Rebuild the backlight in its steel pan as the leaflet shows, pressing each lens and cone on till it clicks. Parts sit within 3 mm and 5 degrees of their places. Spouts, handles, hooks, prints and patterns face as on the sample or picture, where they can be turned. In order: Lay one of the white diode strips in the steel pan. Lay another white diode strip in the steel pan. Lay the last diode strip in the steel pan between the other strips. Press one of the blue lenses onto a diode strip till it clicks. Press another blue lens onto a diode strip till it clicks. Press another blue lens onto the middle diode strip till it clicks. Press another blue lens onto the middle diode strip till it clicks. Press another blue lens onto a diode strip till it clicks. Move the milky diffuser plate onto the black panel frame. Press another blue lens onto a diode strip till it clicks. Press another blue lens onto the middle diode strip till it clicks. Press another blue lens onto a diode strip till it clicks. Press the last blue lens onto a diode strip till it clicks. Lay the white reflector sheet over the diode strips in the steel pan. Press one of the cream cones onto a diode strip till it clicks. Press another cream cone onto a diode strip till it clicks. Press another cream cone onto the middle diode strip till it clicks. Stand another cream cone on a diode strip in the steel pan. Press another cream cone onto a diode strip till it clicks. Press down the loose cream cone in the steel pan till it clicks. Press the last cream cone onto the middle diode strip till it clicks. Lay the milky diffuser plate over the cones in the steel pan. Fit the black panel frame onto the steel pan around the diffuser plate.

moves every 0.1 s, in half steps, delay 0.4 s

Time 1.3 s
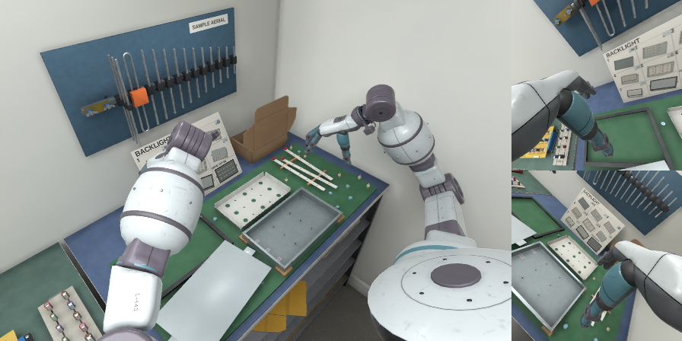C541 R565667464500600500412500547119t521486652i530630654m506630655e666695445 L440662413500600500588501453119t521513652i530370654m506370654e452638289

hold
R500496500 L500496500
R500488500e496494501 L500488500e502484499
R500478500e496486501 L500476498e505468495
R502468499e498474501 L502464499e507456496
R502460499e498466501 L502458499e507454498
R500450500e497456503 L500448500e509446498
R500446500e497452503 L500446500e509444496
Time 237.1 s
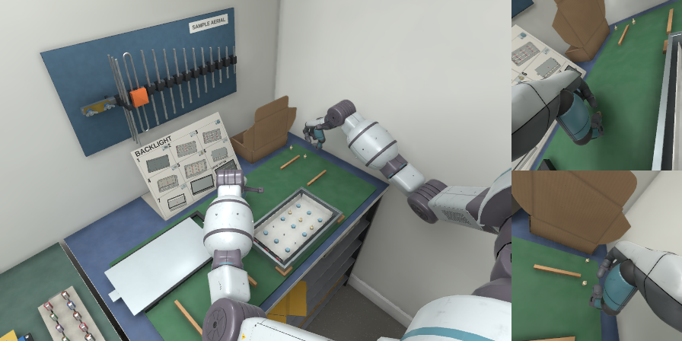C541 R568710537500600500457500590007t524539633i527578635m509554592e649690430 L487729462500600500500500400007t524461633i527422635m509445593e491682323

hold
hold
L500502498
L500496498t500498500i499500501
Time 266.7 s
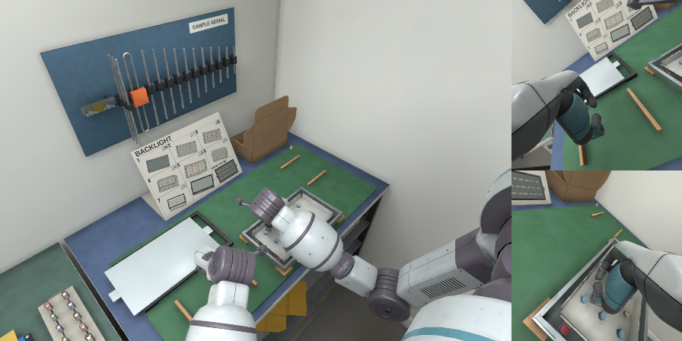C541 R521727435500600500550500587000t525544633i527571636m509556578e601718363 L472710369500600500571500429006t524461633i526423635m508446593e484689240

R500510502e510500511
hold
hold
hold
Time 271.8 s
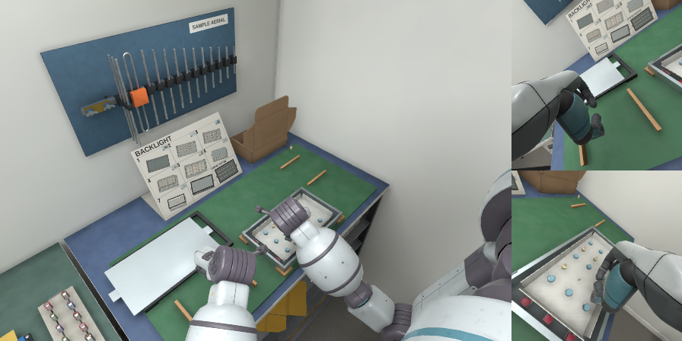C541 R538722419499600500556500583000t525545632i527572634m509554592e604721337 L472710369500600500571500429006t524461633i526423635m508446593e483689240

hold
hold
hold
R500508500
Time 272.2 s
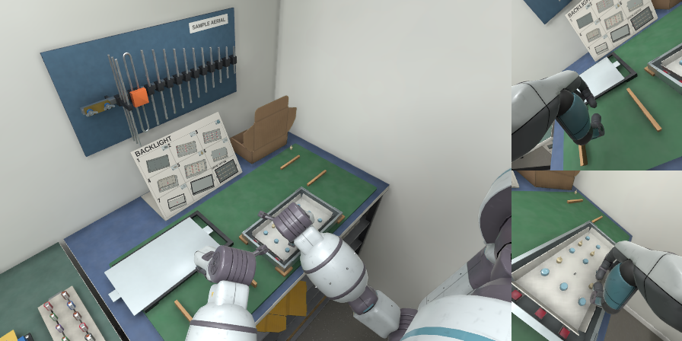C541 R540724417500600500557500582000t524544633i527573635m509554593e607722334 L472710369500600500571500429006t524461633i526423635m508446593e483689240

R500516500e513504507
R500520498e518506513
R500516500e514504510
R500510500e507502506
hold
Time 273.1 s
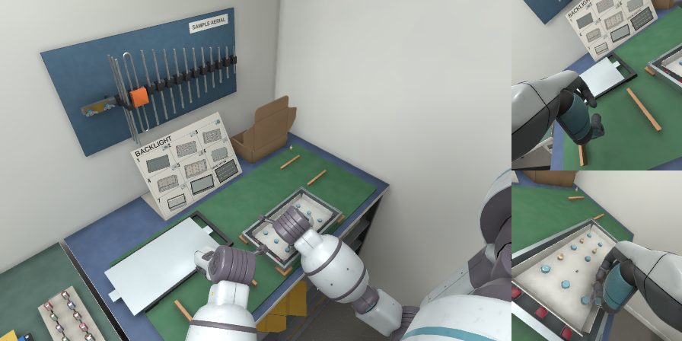C541 R540728417500600500557500582000t524543633i527573635m509554593e610723336 L472710370500600500571500429006t524461633i526423635m508446593e483689240

Rt500504500i501495500
Rt500502498i501497498
R500504500t501510494i502490494m500500497
R500508500t502517489i503484489m500499496
R500510500t503520488i504482488e507502506
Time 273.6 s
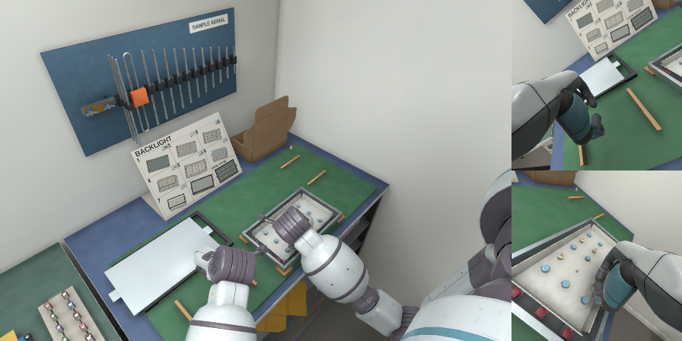C541 R540728417500600500557500582000t524546633i527569636m509554593e610723336 L472710369500600500571500429006t524461633i526423635m508446593e483689240

R500512500i504481488m500500496e509502506
R500512500498500500500m500500496e505502503
Rm500500496
Rm500500496
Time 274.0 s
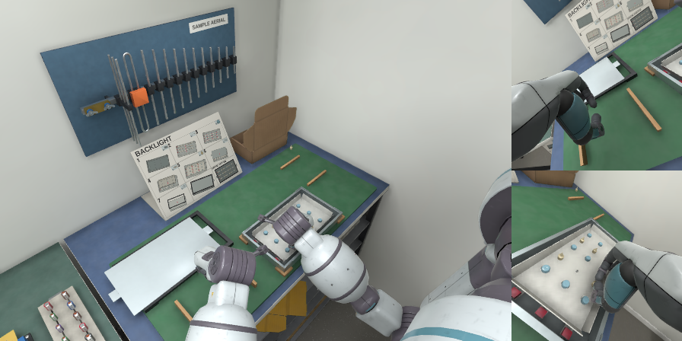C541 R539728417500600500557500582000t524546633i528569635m509554590e610723336 L472710369500600500571500429006t524461633i526423635m508446593e483689240

hold
Rm500500496
R498518501
R498522501t505519489m500501497e510502502
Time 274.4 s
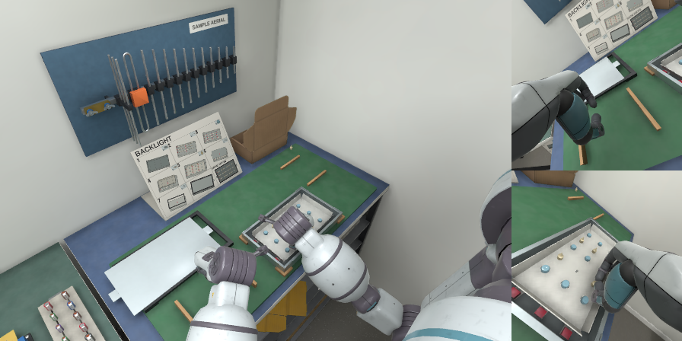C541 R540728417500600500557500582000t523547632i527568635m509554585e611723337 L472710369500600500571500429006t524461633i526423635m508446593e484689240

R498526500e513504505
R498528501e512504503
R498528501
hold
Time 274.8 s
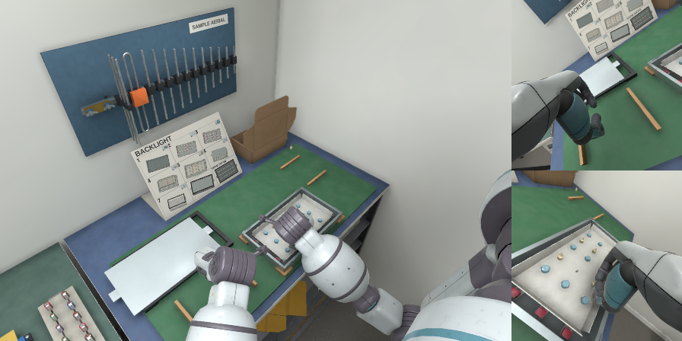C541 R540728417500600500557500582000t523547632i527568634m509554581e611723337 L472710369500600500571500429006t524461633i526423635m508446593e483689240

hold
R498516500
R500508500t503515493i503486493m500501499e494498484
R500504500t501505498i501495498m500501500e490496481
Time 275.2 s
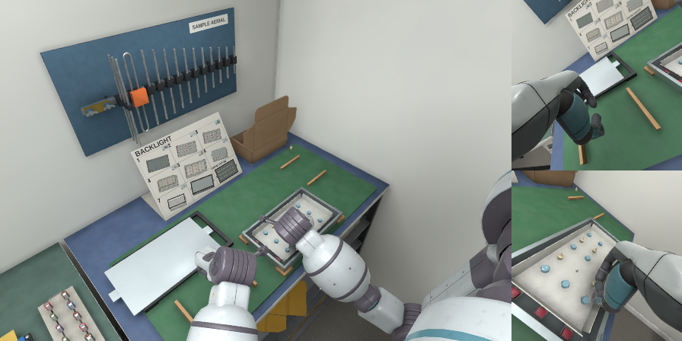C541 R540729417499600501557500582000t523546632i528568634m509555579e612723339 L473710369500600500571500429006t524461633i526423635m508446593e484689240

R498502500t500500499i500500499m500499500
R498500500t500499499i500501499m500499501
Rt500498500i500501500
R500500500i500502500
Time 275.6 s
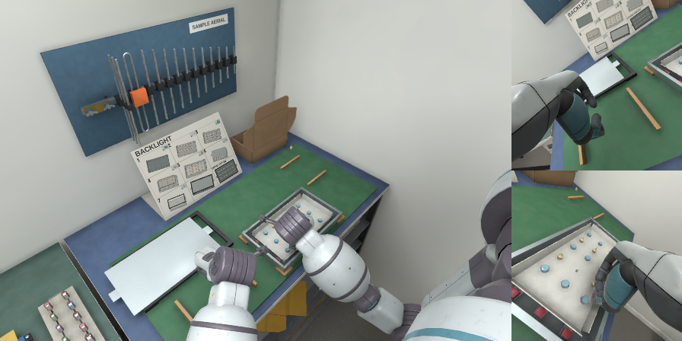C541 R540728417500600500557500582000t523546632i528568634m509555579e612723338 L472710369500600500571500429006t524461633i526423635m508446593e483689240

Rt500496501i499505501m500500506
Rt501497501i499505501m500500507
Rm500500508
R500500500i500502501m500500507
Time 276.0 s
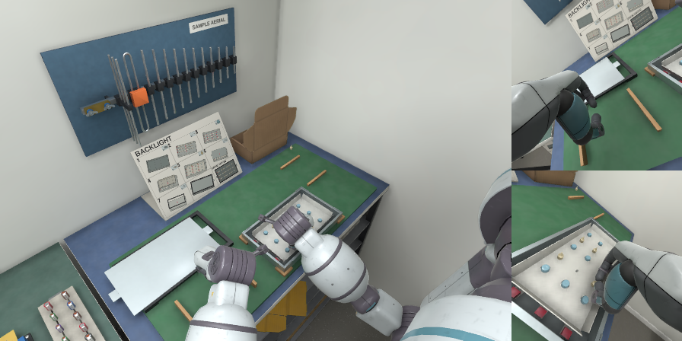C541 R540728417500600500557500582000t523546631i528569633m509555580e611723337 L472710370500600500571500429006t524461633i526423635m508446593e483689240

R500494500m500500506e494498492
R500484500t500498500i499502500m500500503e486496488
R501472502t500497500i499503500m500500502e478494488
R501466513e472492495
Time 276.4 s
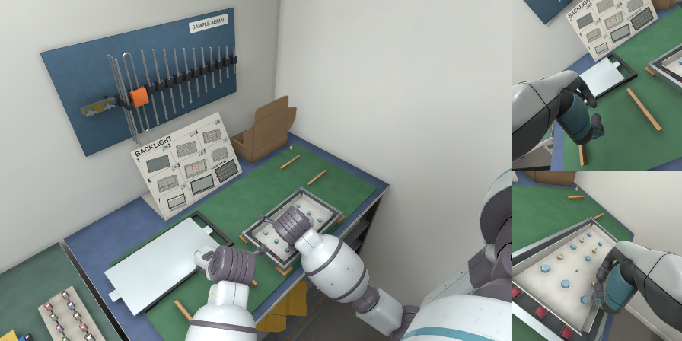C541 R540728417500600500557500582002t524542633i527574635m509554587e611723337 L472710369500600500571500429006t524461633i526423635m508446593e483689240

R504470544500498500500e477494527
R506478578500496500500e490498567
R508490601500494500500e503502596
R508498609500494500500e516500609
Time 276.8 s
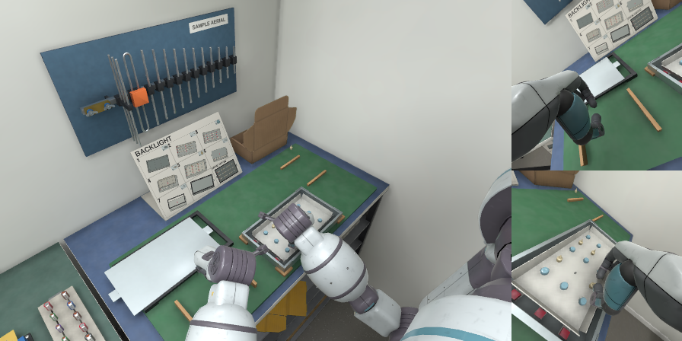C541 R540724417500600500557500582004t524541633i526576635m509554592e608722335 L472710369500600500571500429006t524461633i526423635m508446593e483689240

R510502610500494500500e527496616
R510500610502494500500e533490615
R511502608502494500500e524486596
R509500607500494502500e508484576
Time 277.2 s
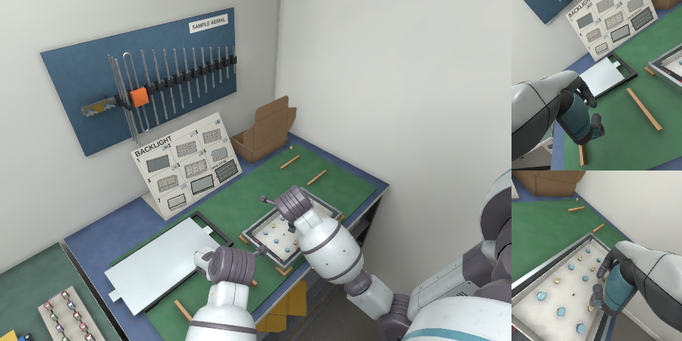C541 R540719432500600500555500584006t524539633i526578635m509554593e605721347 L472710369500600500571500429006t524461633i526423635m508446593e483689240

R509500607500494502500e500480566
R508502609502494500500e501478564
R508502609502494500500e501476564
R508502609501494502500
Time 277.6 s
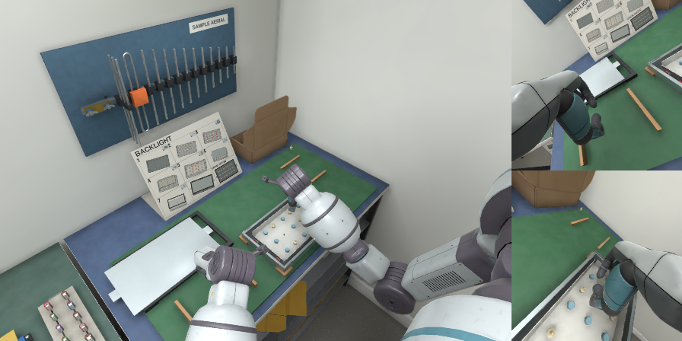C541 R542719456501600500551500586007t524539633i526578635m509554593e609719372 L472710369500600500571500429006t524461633i526423635m508446593e483689240

R508500609501494502500
R509500607504494501500
R509502607504494501500
R508504609502494500500
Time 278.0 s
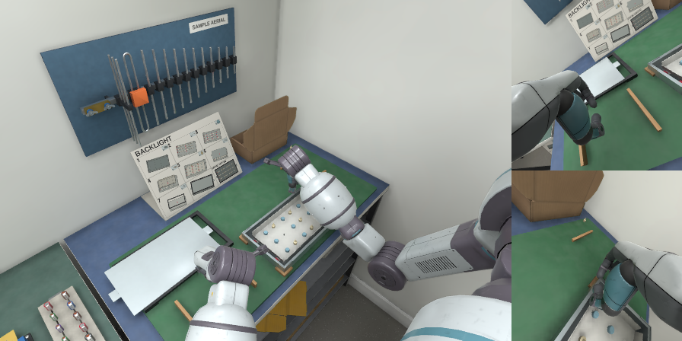C541 R544719480501600499547500588007t524539633i526578635m509554593e608714387 L472710369500600500571500429006t524461633i526423635m508446593e483689240

R508502609502494500500e510456575
R508502609501494502500e514452576
R510502610503494503500
R508500609503494503500
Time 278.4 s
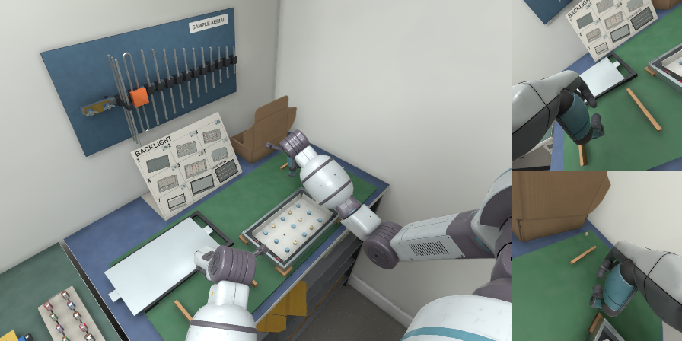C541 R546719504501600499543500590007t524539633i526578635m509554593e607706401 L472710369500600500571500429006t524461633i526423635m508446593e483689240

R507502607502494500500
R507502605502494500500
R507508598504494501500
R506516586504494501500
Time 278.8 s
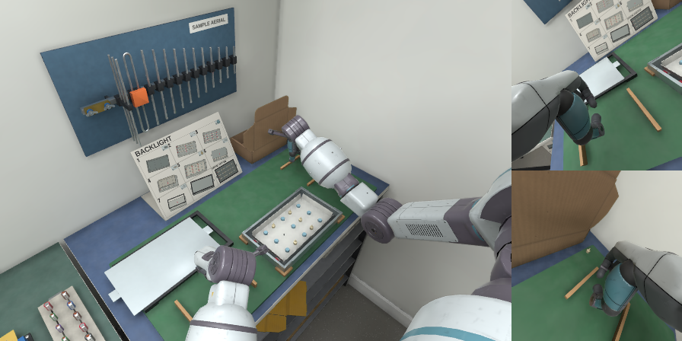C541 R548719528501600499540501592007t524539633i526578635m509554593e607695417 L472710370500600500571500429006t524461633i526423635m508446593e483689240

R506522559
R504524534
R499518512
hold
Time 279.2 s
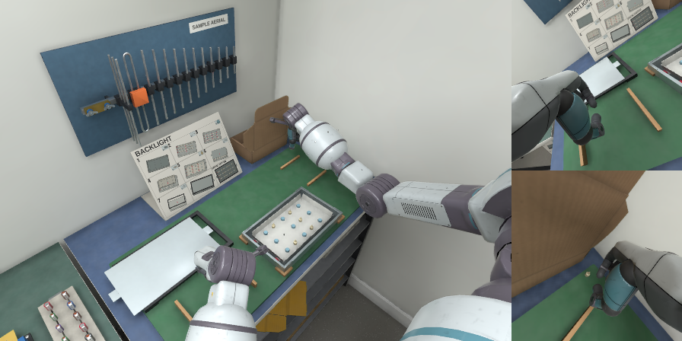C541 R549720550501600499536501593007t524539633i526578635m509554593e603680430 L472710369500600500571500429006t524461633i526423635m508446593e483689240

hold
hold
R495518497
R491532496
